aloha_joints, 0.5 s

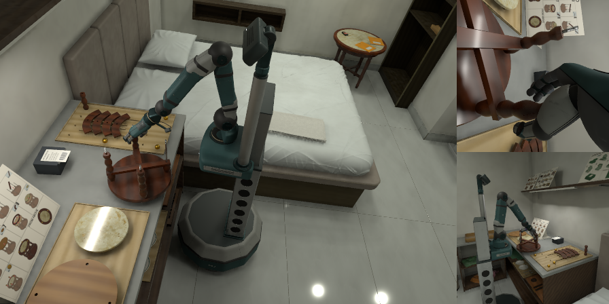R joints -18 3 142 -10 -41, 471 121 950, 36 -30 -88, 64 76 0, 50, tips 15 14 124, 24 79 126, 6 79 126. Torso joints 591. Base. Camera -38 1192 2048, 4 -71 -71, -98 -16 11
[-0.313, 0.052, 2.484, -0.182, -0.723, 0.52, 0.015, 0.014, 0.124, 0.024, 0.079, 0.126, 0.006, 0.079, 0.126, 0.591, 0.000, 0.000, 0.000]

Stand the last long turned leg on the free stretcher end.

[-0.341, -0.164, 2.428, 0.087, -0.707, 0.52, 0.015, 0.014, 0.124, 0.024, 0.079, 0.126, 0.006, 0.079, 0.125, 0.591, 0.000, 0.000, 0.000]
